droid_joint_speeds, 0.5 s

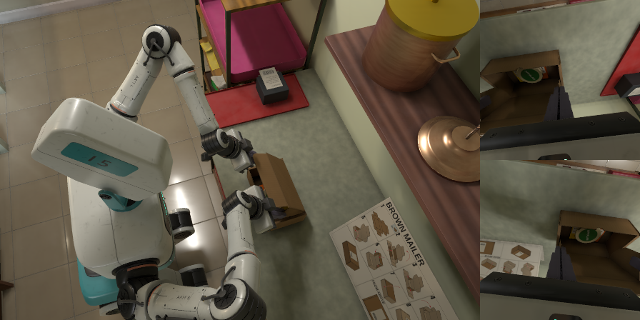R joints 137 23 -128 124 -101 56 102, 482 -96 133, 58 1 -81, -1 100 1, 1. L joints 138 22 -128 125 -100 58 103, 478 102 136, 58 2 -81, -3 100 0, 1. Torso joints 204. Base. Camera 229 -395 1215, 15 43 -89, 96 -29 2

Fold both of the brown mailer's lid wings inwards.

[-0.02, 0.00, 0.02, 0.05, -0.10, 0.05, 0.09, 0.87, -0.01, 0.01, 0.00, 0.06, -0.11, 0.01, 0.07, 1.00, 0.000, 0.000, 0.000, 0.000]
